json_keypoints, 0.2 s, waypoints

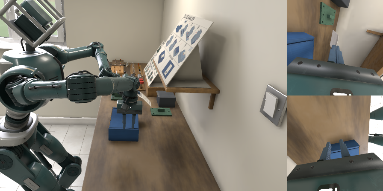R 463 -176 931, -1 0 -100, -99 12 1, 28. L 539 111 972, 86 -6 -51, 50 -5 86, 0. Base. Camera 360 -1093 1487, 16 90 -40, 99 -15 7
{"right": {"points": [464.4, -176.0, 1050.6, 487.2, -178.8, 930.4, 439.6, -173.2, 930.8]}, "left": {"points": [435.6, 118.0, 1032.5, 544.0, 110.5, 980.5, 533.9, 111.6, 963.2]}, "base": [0.0, 0.0, 0.000]}

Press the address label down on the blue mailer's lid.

{"right": {"points": [464.3, -176.2, 1050.5, 487.3, -179.0, 930.3, 439.6, -173.5, 930.7]}, "left": {"points": [405.3, 70.6, 1028.5, 513.6, 62.7, 976.5, 503.5, 64.0, 959.2]}, "base": [-0.1, 0.0, 0.000]}
